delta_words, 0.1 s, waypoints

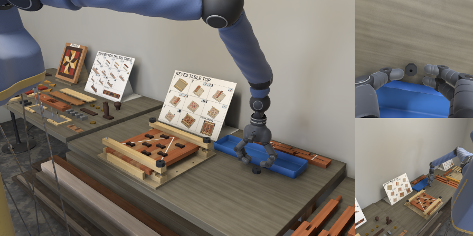R 298 684 1189, -1 100 0, -82 -1 57, 42, tips 0 -33 158, 15 31 160, -15 31 160. Base. Camera 724, -1 37 93, 100 2 0

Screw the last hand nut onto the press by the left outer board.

R right 11 down 6 away 2 ccw 3 open 1t500500500i500501500m500500500 B500500500
